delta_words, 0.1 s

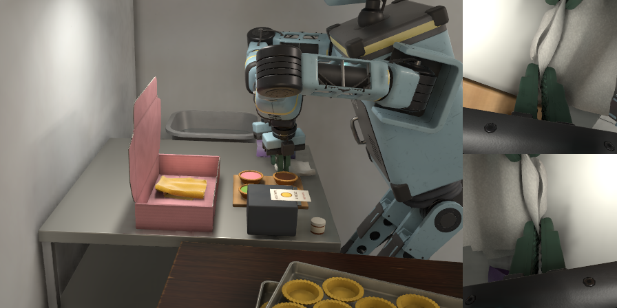R 151 565 1478, 14 98 -16, -97 10 -23, 5. L 167 565 1399, 7 97 21, 97 -12 22, 6. Base. Camera 580, 1 35 94, 100 -3 0

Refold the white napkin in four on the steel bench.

R right 1 down 3 away 1 tipaway 0 close 1 L right 1 down 2 near 1 tipaway 0 close 1 B500500500
